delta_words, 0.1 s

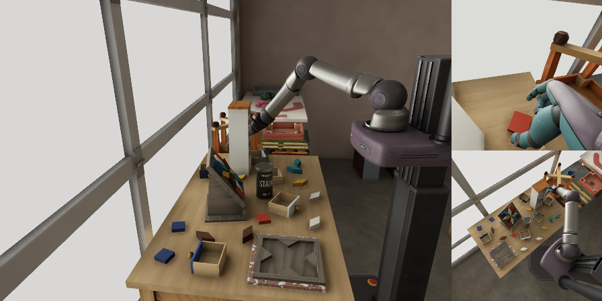R 34 572 1537, -35 87 -35, -71 0 71, 46, tips 15 5 125, 16 88 126, 6 44 74, -10 40 66, -21 39 59. Base. Camera 628, -1 35 94, 100 4 0

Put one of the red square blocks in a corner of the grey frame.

R down 16 near 1 close 5t500503500i500496500m500500500r500500500l500500500
